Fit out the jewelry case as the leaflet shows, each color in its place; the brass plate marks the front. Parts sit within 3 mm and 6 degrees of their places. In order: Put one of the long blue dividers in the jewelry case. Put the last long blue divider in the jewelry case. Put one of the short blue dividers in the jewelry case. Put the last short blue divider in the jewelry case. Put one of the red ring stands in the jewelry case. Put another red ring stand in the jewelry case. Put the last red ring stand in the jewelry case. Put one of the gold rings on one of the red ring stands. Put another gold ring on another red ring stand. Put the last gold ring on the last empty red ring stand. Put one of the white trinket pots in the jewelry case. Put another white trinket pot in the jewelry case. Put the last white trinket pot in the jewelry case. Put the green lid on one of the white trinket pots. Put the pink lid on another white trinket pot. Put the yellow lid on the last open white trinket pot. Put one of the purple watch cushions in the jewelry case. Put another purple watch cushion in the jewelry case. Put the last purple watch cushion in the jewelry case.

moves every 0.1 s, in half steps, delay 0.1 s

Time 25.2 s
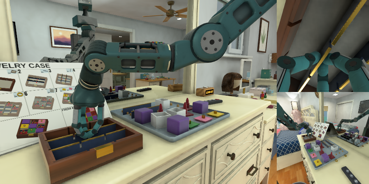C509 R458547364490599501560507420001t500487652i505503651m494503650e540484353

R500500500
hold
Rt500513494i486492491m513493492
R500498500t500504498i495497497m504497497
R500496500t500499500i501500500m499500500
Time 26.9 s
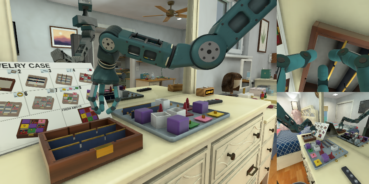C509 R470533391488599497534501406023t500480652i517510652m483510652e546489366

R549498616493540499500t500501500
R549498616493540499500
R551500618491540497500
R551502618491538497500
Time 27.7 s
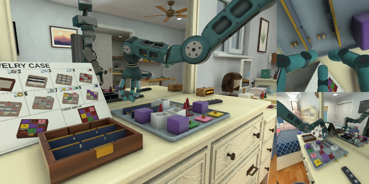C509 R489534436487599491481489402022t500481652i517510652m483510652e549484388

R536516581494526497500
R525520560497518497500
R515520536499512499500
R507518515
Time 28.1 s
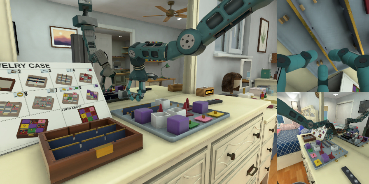C509 R496538452487598489465485408022t500481652i517510652m483510652e548476400

R501512501
hold
hold
hold
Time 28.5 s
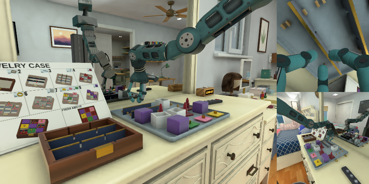C509 R496540453487598489463485408022t500481652i517510652m483510652e548475401

R500516500
R499530499t500502500i498499500m502499500
R499532499t500505500i496498500m504498500
R499526501
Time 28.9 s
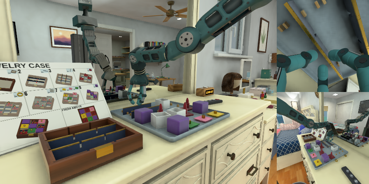C509 R496544453487598489463485408020t500482652i516509652m484509652e548474402

R500518500t500505500i496498500m504498500
R501510499t500505500i496498500m504498500
R501504499t500505500i496498500m504498500
R503502497t500505500i496498500m504497500
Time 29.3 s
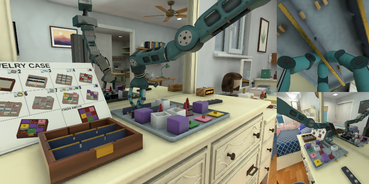C509 R496547453487598489463485408009t500488653i512507653m489507653e547473402

Rt500499500i500500499m505497500
Rt500501499i498499499m502499499
R499500501t500507496i490494494m508495494
R497500503t500513494i483490490m514492490
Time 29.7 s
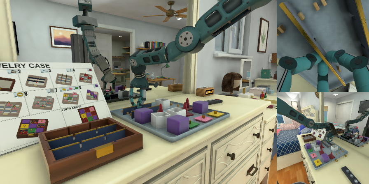C509 R496547452486599489463485408006t500490652i512507653m492505653e548473402

hold
Rt500510495
hold
Rt500510494i483490490
R500498500m513493491
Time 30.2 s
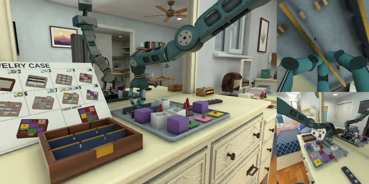C509 R496547453487599489463485408002t500493651i511507652m494504651e547472402

R499490501t500511494i482490489m513492491
R500478500
R500460497500498500500m514492491
R498446490500494500500t500512493i481489488m515491490
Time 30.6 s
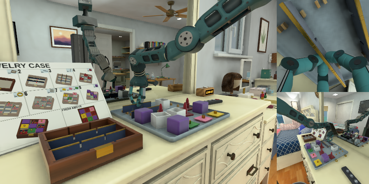C509 R496544453487599489463485408001t500493651i511506652m494504651e548473402

R489440471503486500500t500513493i479488487m516491489
R483444445504476498500t500513492m516491488
R476454421506464497500
R470466404504454496500i479488486
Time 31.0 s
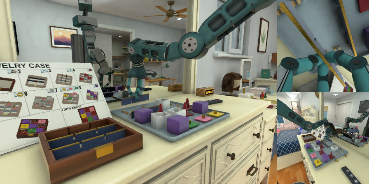C509 R493532445488599490475488404001t500493651i511506652m494503651e549479397

R466478393504448496500
R465484392504446496500
R466490393504446496500
R466494393503446497500
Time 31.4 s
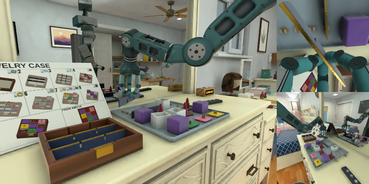C509 R486527420496600491517492402001t500493651i511506652m494503650e549487382

R466498393501446496500
R466498393501446496500
R465500395500446497500
R467504396498446496500
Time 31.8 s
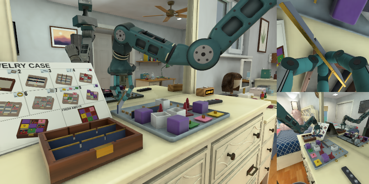C509 R479527398502600493553493416001t500493651i511506652m494503650e548489372

R467504396498446496500
R468506395498446496500
R468510400497450497500
R471512409496454496500
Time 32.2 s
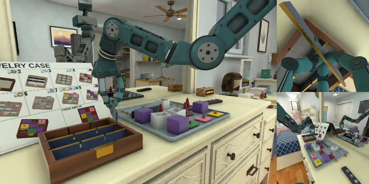C509 R473528379508600494578490438001t500493651i511506652m494503650e546489365

R476514424496462496500
R482518441496472499500
R491520466497484500500
R494518486499492501500
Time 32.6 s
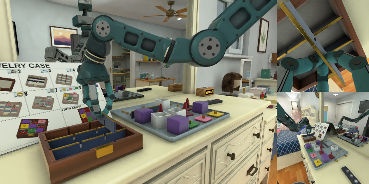C509 R469532364512599494591487460001t500493651i511506652m494503650e543486359

R498512496
hold
hold
hold
R500506500
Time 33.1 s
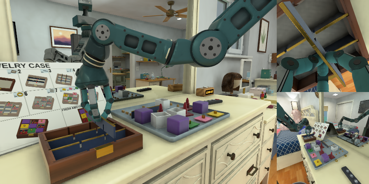C509 R468534363511599494592487462001t500493651i511506652m494503650e543487358

R500512500501498499500
R501514501
R500510500
R500508500
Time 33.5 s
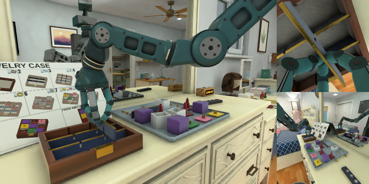C509 R468536363512599495592487463001t500493651i511506652m494503650e543487358

R500506500
R501504499
R503504497
R501504499497500497500
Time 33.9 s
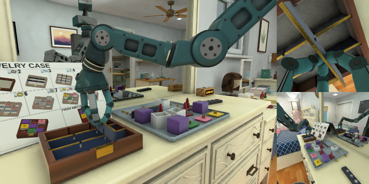C509 R468537363512599495592487462001t500493651i511506652m494503650e543487358

R501506501496500496500
R500506503496500496500
R499504504496500496500
R499502501
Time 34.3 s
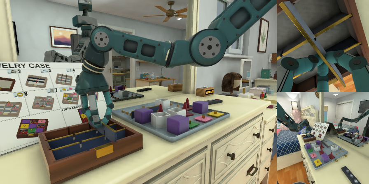C509 R469538363514599492591484463001t500493651i511506652m494503650e542486359

hold
hold
hold
R500506500
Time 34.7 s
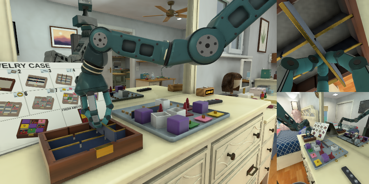C509 R468538363515598491591482463001t500493651i511506652m494503650e541485359

R500514500
R500520500
R500520500
R500520500
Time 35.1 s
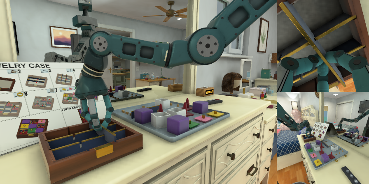C509 R468542363515598491591482463001t500493651i511506652m494503650e542485359

R500518500
R501516501
R501512501
R500508500
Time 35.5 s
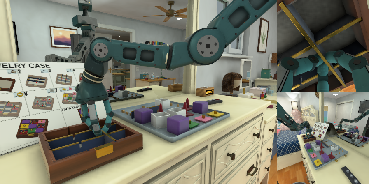C509 R468545363515598491591482463001t500493651i511506652m494503650e542485359

R500504500
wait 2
R500498500t500511493i481489488m514492490
R500496500t500503498i489494494m506497496
R500494500t500494501i499500499m496503501
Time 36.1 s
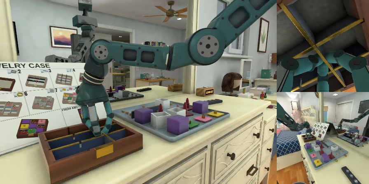C509 R468546363515598491591482463001t500493651i511506652m494503650e542486359

R500492500t500491502i503502500m492505502
R500484500t500491502m491505502
R501474501500502500500t500494501i502501500m493504502
R504466510503506500500t500499500m498501501
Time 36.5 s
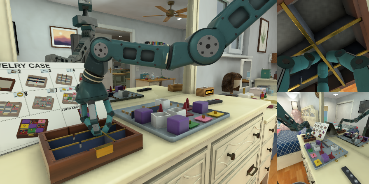C509 R468543363515598491591483463015t500484653i514508652m486508652e542486359

R513462524503514500500t500498500i502501500m498501500
R527466548506526500500t500497500i503502500m498501500
R538472570508538500500
R547480587510548498500
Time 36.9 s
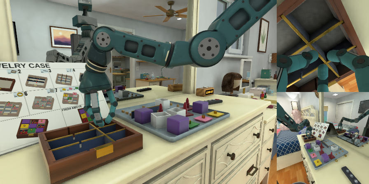C509 R471537368514599492587484453020t500481653i516509652m484509653e544487361

R549486594511554500500
R552492596513558498500
R550496595513558498500
R552498596511558500500
